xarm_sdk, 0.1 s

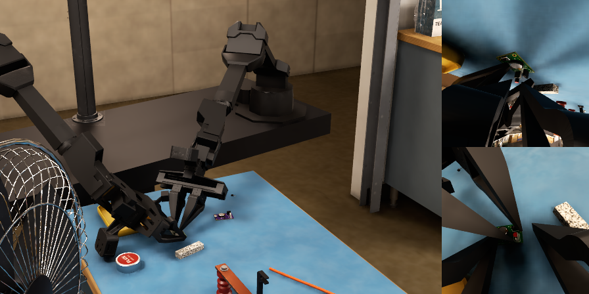R 466 -114 12, 7 71 -70, 99 -11 0, 44. L 465 -106 28, 40 -65 -64, 85 53 -1, 11. Camera 1478 -709 698, -75 53 -39, 58 82 0
right.set_servo_cartesian([465.5, -113.9, 11.6, -179.6, -45.8, 83.6])
right.set_gripper_position(565)
left.set_servo_cartesian([464.8, -106.1, 28.1, -179.5, 50.2, 122.3])
left.set_gripper_position(147)

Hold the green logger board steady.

right.set_servo_cartesian([464.2, -115.2, 12.6, -179.5, -45.6, 83.6])
right.set_gripper_position(563)
left.set_servo_cartesian([464.2, -104.3, 51.1, -179.2, 49.5, 122.9])
